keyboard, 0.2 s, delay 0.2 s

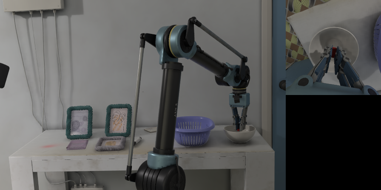R 440 437 1729, 0 100 -1, -81 0 59, 14. Camera 518, -1 15 99, 100 5 0

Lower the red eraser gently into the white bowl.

> f13 s1 x14
